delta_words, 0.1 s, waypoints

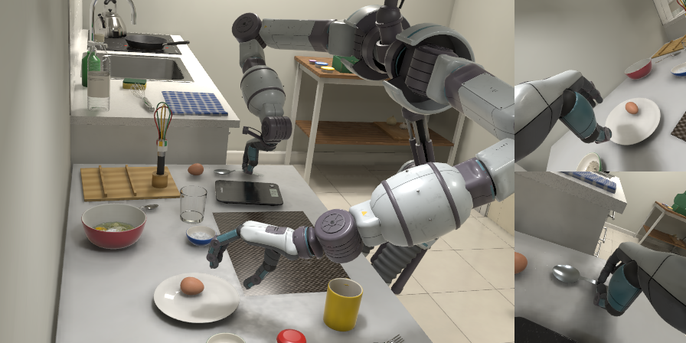R 42 795 1965, -23 97 -2, -12 -1 99, 0, tips 24 44 133, 28 67 135, 9 55 81. L 21 667 1085, -47 88 11, 85 48 -20, 63, tips 22 -16 154, 30 -99 155, 6 -100 155. Base. Camera 808, 4 37 93, 99 -11 0

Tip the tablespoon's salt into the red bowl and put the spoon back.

R down 1 tipaway 0t500504498i500498499m500500500 L right 0 close 2t500498500i500501500m500501500 B500500500
